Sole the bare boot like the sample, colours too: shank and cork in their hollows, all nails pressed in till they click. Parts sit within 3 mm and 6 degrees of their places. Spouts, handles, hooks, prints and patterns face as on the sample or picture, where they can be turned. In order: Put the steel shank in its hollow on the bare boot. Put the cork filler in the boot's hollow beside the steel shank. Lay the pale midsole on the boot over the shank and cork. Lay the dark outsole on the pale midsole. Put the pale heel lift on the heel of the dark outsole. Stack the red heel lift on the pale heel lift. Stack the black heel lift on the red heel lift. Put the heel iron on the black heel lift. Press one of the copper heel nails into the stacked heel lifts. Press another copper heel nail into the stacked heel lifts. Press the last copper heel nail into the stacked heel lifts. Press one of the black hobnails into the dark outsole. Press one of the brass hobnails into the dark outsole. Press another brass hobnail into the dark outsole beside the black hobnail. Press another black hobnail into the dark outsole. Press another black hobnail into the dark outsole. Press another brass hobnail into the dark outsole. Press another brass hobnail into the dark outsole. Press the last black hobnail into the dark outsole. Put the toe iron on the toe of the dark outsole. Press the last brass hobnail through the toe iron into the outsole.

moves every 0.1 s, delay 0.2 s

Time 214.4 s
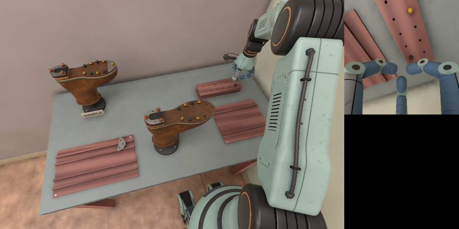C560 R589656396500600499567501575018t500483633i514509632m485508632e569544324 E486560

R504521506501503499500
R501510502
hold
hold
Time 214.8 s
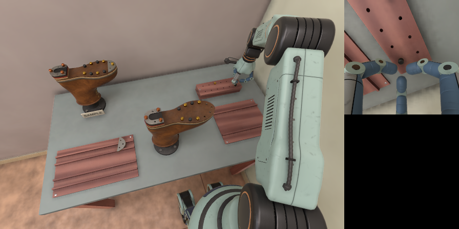C560 R593667400500600499572501570018t500483633i514509632m485508632e573557330 E486560

R499505499
R499511499
R500513500
R500512500
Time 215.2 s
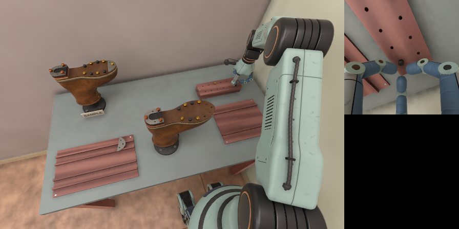C560 R593669400500600500571500570018t500483633i514509632m485508632e573557330 E486560

R500511499
R500509500
hold
hold
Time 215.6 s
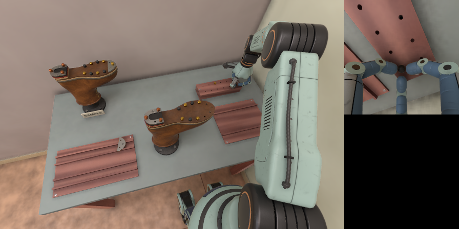C560 R593674400500600500571500570018t500483633i514509632m485508632e573561331 E486560

Rt500505500i496497500m504498500
hold
Rt500505500i496497500
Rt500505500i496497500m504498500
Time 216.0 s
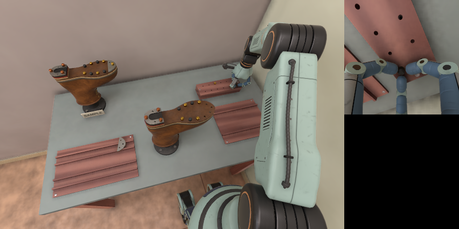C560 R593675400500600500571500570014t500485633i513508633m487508632e573561332 E486560

Rt500499500i499500500m504498500
Rt500500499i499499499m500499500
R500501500t500510492i486492488m513492489
Rt500509494i489494491m509495492
Rt500505498i493497496m506497496
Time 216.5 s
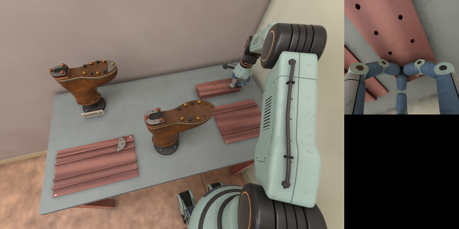C560 R593675400500600500571500570008t500488633i511506633m490506633e573561332 E486560

Rt500505497i493496495m507497495
Rt500506497i493495495m508496495
Rt500506496i492494494m509496494
Ri491494493m509496493
R500500500t500507496m510495493
R500494500t500508495i490493492m511495492
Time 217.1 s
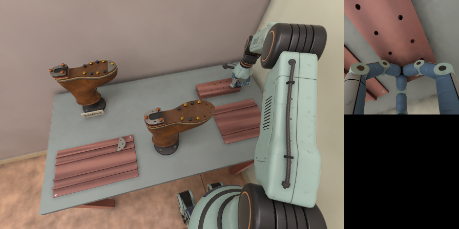C560 R593675400500600500571500570006t500489632i509506632m490506632e573561332 E486560

R499486499i489493492m511494491
R496479495500499500500i489492491m512494490
R492474489500497500500t500509494i488492490m513494490
R486469481500495500500m514493489
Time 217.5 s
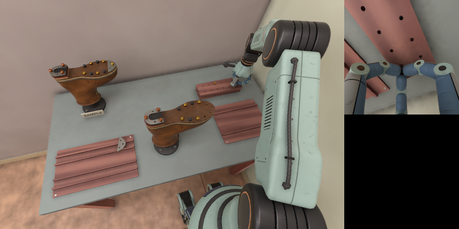C560 R592671399500600500571500570006t500490632i509506632m490506632e573559331 E486560

R481466474500494500500t500510493i487491489
R478466470500494500500i486491488m515493487
R477468469499494500500t500511492i486490487
R476469468499494501500i485490487m516492486
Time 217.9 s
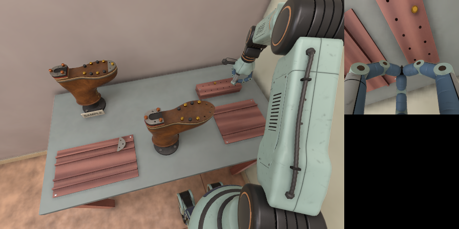C560 R586657390500600501566499575006t500490632i509506632m490506632e569544324 E486560

R475469468499494501500t500512491i485489486
R475470467499494500500i484489486m517491485
R475470467499494500500t500513491i484489485m518491484
R475470467499494500500t500513490i483488484
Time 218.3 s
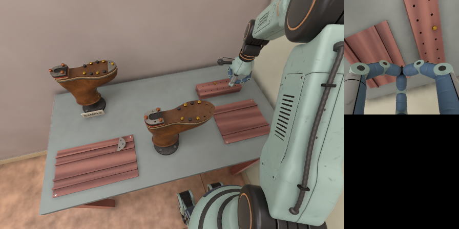C560 R575643376500600501559499581006t500490632i509506632m490505632e562527311 E486560

R475471466499494500500t500514490m519491483
R475472465499494500500t500514489i482488483m520490482
R474472465499494501500i481487482m520490481
R473473465499494501500
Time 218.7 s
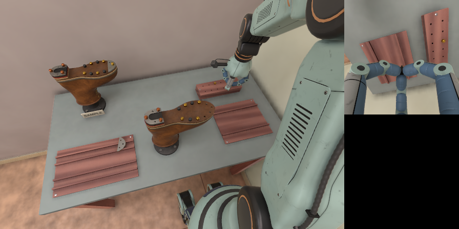C560 R564631362501600501551499586006t500490632i509506632m490506632e556515296 E486560

R473475465499494500500t500515488i480487481m521489480
R473478464499494500500t500516488i480486480m522489479
R472480463499493500500
R471484462499493501500t500517486i479486478m523489477
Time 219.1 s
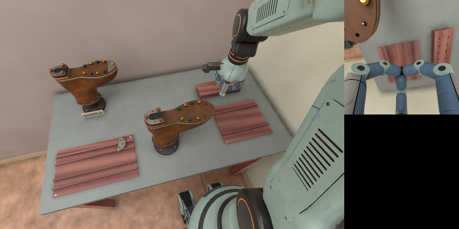C560 R552619346501600501543499590006t500490632i509506632m490505632e552506277 E486560

R471490461499493501500
R474499465499493500500i478485477m524488476
R477506470499494500500t500518485i478485476m524488475
R483509479499496501500i477484475m525488474
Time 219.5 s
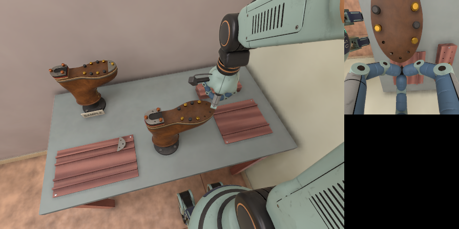C560 R540613330500600501533499594006t500490632i509506632m490506632e552501260 E486560

R489509487499497501500
R495506494t500519484i476484474m526487473
Rt500518485i478484476m524488475
hold
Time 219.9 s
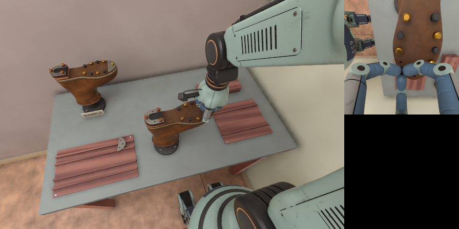C560 R533617321500600500527500596006t500490632i509506632m490506632e553501255 E486560

hold
R500501500
R499503500
R499504500
R500504500
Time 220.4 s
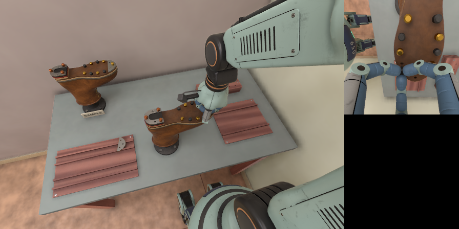C560 R533618321500600500527500596006t500490632i509506632m490506632e553501256 E486560

R500504500
R500505500
R500507500
R500508500
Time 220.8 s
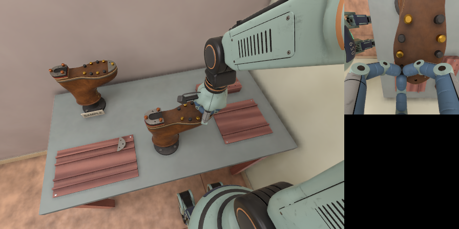C560 R533619321500600500527500596006t500490632i509506632m490506632e553501257 E486560

R500508500
R500507500
R500508500t500519484i477483474m526488473
R500510500t500521482i474482470m528486469
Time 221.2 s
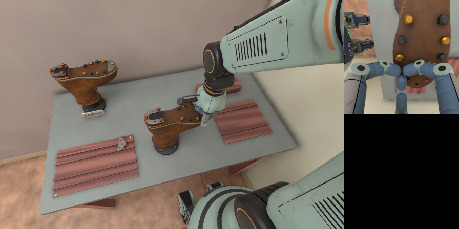C560 R533622321500600500527500596006t500490632i509506632m490506632e552501259 E486560

R500511500t500523478i471483465m529484466
Rt500524477i470482463m530483464
hold
hold
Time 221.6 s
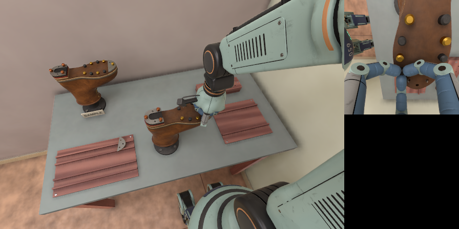C560 R533623321500600500527500596007t500490631i509506632m489506631e552501260 E486560

R500504501t500514490i482489484m518490485
R500500501t500499500i499499500m501500500
R500499501t500498500i501501500m499501500
R500499501t500497500i503502500m497502500
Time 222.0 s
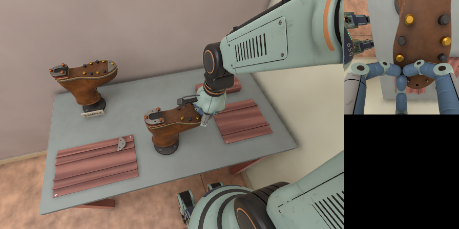C560 R533622321500600500527500596006t500490632i509506632m489506632e552501259 E486560

R500499500t500497500
Rm499501500
Ri502501500m499501500
Rt500499500
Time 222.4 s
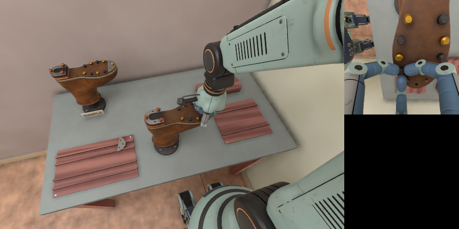C560 R533622321500600500527500596013t500486632i512508632m487507632e552501259 E486560

R500499500t500494500i506503500m495503500
R497493500t500483502i514508501m486508501
R493487500500499500500
R482482499500496500500i510505500
R470479498500494500500t500496500
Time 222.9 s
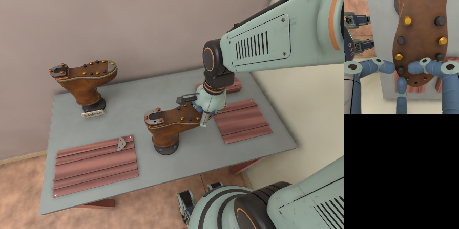C560 R532620321500600500527500596031t500476633i520512633m480512632e552501258 E486560

R460478498500493500500t500499499
R454480498500493500500
R450485498500492500500
R449489497500492501500
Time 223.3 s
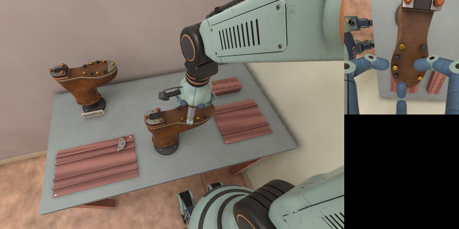C560 R518611320500600500518500598046t500469633i527515632m473515633e553501256 E486560

R448491497499492501500
R448493498499492501500
R447497498500492501500
R447500498500492501500
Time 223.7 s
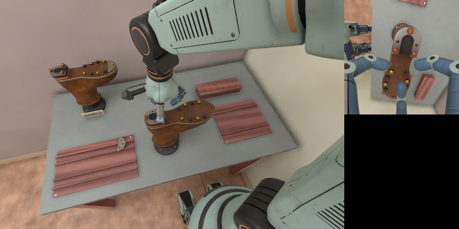C560 R495606319501600500506500600046t500469633i527515632m473515633e549502262 E486560

R449507498499492501500
R450514498500491501500
R454524498500490501500
R459533498500489501500
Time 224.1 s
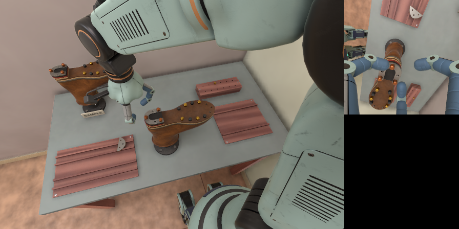C560 R472607318501600500494500600046t500469633i527515632m473515633e537505270 E486560

R467540499500489501500
R473544500500490501500
R479548500500491501500
R483551500500491501500
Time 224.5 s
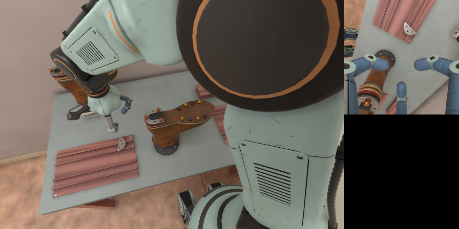C560 R455624317501600500476500597046t500469633i527515632m473515633e518515280 E486560

R487552500500491501500
R490552500500491501500
R493552499501491501500
R495552500501492500500
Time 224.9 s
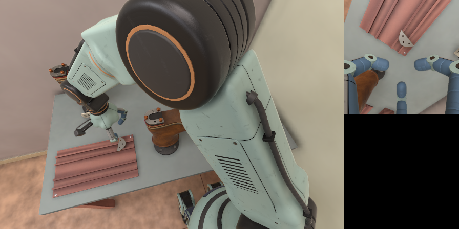C560 R449644317500600499465501594046t500469633i527515632m473515633e508523285 E486560

R497548500500493500500
R498543500500493501500
R499532500500495501500
R500521500500497500500
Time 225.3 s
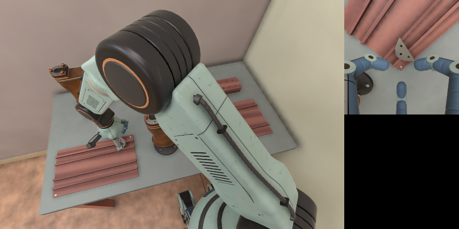C560 R447668317500600500453500588046t500469633i527515632m473515633e496538291 E486560

R500510500
hold
hold
hold
